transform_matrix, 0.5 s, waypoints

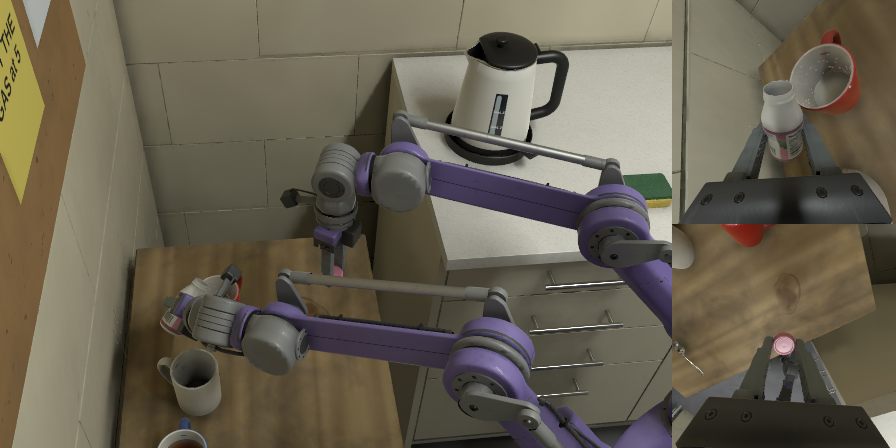R 541 89 161, 0 0 -100, 20 -98 0, 33. L 729 287 95, 70 -21 -69, -70 -41 -58, 41. Camera 22 770 1201, 41 -54 -73, -78 -63 3
right matrix: 0.979 0.203 -0.003 0.541 0.203 -0.979 0.001 0.089 -0.002 -0.001 -1.000 0.161; gripper: 0.033
left matrix: 0.159 -0.701 0.695 0.729 -0.887 -0.411 -0.212 0.287 0.434 -0.583 -0.687 0.095; gripper: 0.041

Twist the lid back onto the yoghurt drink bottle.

right matrix: 0.979 0.203 -0.003 0.541 0.203 -0.979 0.001 0.089 -0.003 -0.001 -1.000 0.161; gripper: 0.027
left matrix: 0.191 -0.700 0.688 0.713 -0.691 -0.594 -0.412 0.296 0.697 -0.397 -0.597 0.110; gripper: 0.036
